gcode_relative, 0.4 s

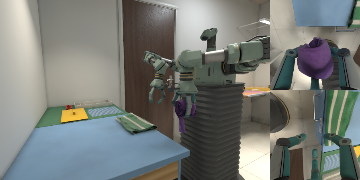R 501 -63 925, 26 -1 -96, 83 -50 23, 56, tips 0 -36 146, 31 18 147, -31 18 147. L 532 246 925, 0 0 -100, 49 -87 0, 31, tips 0 28 146, 18 -11 147, -18 -11 147. Base. Camera 1012 704 1104, -43 -89 -11, -90 44 -2

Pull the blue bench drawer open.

T1 G91 G1 X0.2 Y0.0 Z-0.1 A0.0 B0.0 C0.0 S56.1
T2 G91 G1 X0.2 Y0.0 Z-0.1 A0.0 B0.0 C0.0 S30.2
M100 (base) -10.5 1.5 0.0
